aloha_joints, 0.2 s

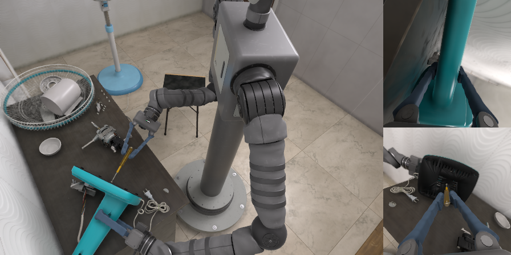R joints -3 -7 -35 115 41 -62 135, 437 180 888, 50 80 -34, 82 -31 49, 13. L joints -14 47 -7 84 -22 48 -35, 510 384 816, 83 -56 3, 14 27 95, 48. Camera 293 672 1675, -10 -61 -79, -99 8 7
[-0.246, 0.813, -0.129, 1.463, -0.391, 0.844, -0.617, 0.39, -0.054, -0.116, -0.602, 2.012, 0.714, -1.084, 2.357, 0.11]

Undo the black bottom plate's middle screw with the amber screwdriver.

[-0.245, 0.812, -0.132, 1.456, -0.394, 0.854, -0.618, 0.28, -0.063, -0.117, -0.604, 2.010, 0.700, -1.062, 2.346, 0.00]
